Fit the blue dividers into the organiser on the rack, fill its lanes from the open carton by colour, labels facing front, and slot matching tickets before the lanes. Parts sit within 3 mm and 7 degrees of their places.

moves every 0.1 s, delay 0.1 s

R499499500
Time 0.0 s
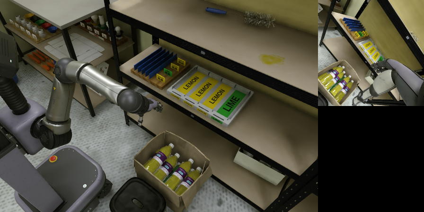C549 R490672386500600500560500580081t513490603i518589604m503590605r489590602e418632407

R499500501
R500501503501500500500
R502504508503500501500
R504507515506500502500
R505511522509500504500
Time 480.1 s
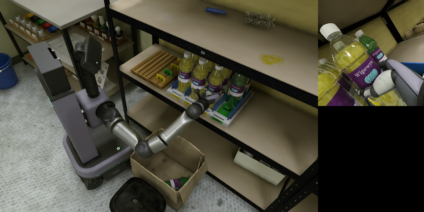C549 R571703459513504599599501487058t512506605i517578607m503577605r489578602e483737389

R498500500
R499503501501499500500
R499506501
R499507501t504520499i500491501m500494500r500496500
Rt501507500i500497500m500498500r500499500
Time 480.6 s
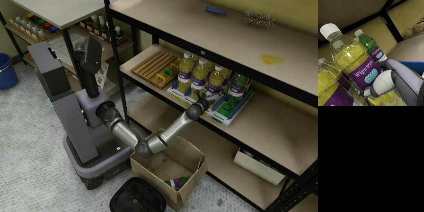C549 R571704459513504599599501487058t512506605i517578607m503577605r489578602e483738388

R498500501t500499500i500501500m500501500r500501500
Rt500498500i500502500m500502500r500502500
R499498501t501498500i501502500m500503500r500503500
Rt501497501i501502500m500504500r500504500
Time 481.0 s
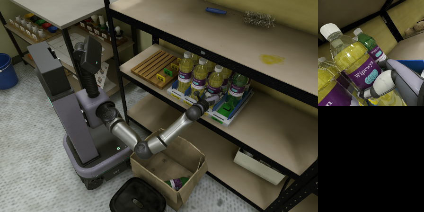C549 R571705459513503599599501487065t511503605i516582606m503579605r489580602e483738388

Rt502488498i501504499m500511500r501510500
Rt502486497i501505499
Rt501490498i501505499m501506500
Rt500496499
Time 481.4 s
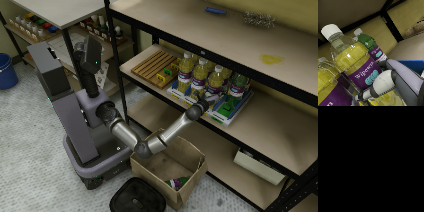C549 R571705459512503599599501488081t513491603i517588605m503589605r489590602e483738388

hold
hold
hold
R500501501
hold
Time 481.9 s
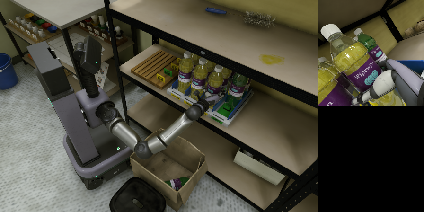C549 R571705459512503599599501488081t513490603i518589604m504590605r489590602e483738388

hold
R500500501
hold
Ri500501500
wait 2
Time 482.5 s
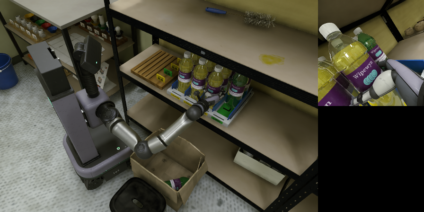C549 R571705459512504599599501488081t513489603i518589604m504590605r489590602e483738388

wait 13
R499499496
R499499491
R498498484
R498498481
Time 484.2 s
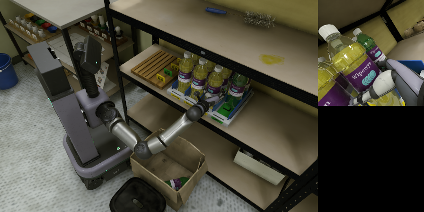C549 R571705458512504599599501487081t513490603i518590604m504590605r489590602e482738388

R498498484
hold
hold
hold
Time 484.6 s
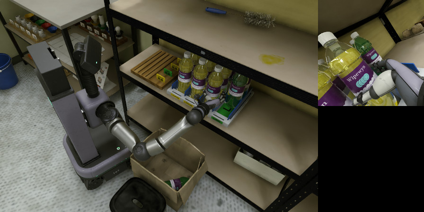C549 R571705453512503599599501488081t513490603i518590604m504590605r489590602e481738387

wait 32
R498499492
R496500483500500501500
R486503469497501504500
R475508460494502507500
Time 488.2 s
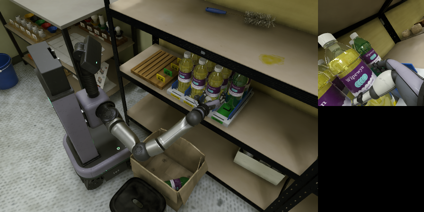C549 R570705451512504599599501488081t513490603i518590604m504590605r489590602e480739386

R463516455489503511500
R457524455486504513500
R454531457483503515500
R455537459481503516500
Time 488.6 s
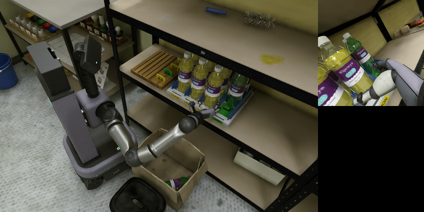C549 R559711436515516598598511483081t513490603i518590604m504590605r489590602e467742377

R456540461480502516500
R457543463480502516500e455493484
R458547467480501516500e454491486
R459550470480501516500t500505501i500494501m500496500r500496500e456489489
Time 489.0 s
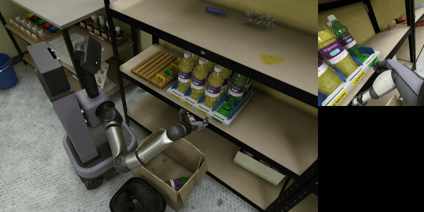C549 R545725423513539591594524476081t513490603i518590604m504590605r489590602e453742372

R461553475480501516500m500495500r500495500e461493493
R463556479481501516500t500505501m500495500r500495500e464495495
R465559483482501516500r500497500e467495497
R467562486483501516500e469496498
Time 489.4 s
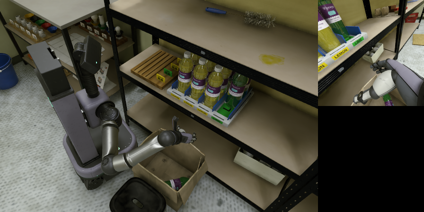C549 R532743414506559581589534469077t513494604i518584605m504585605r490585602e440741370

R469564490483501515500e474492500
R470565493484502515500
R473566495485502515500
R476567495485503514500
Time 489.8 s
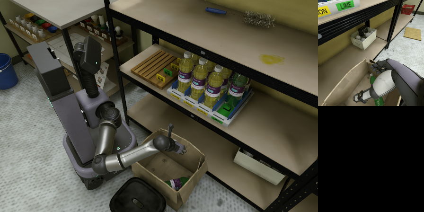C549 R522764410496573569581542460076t513495604i518583605m504584605r490584602e432739370

R480569496486504513500e498489501
R484570496486505512500e504489500
R488569497487505511500e513488500
R493569497488506510500
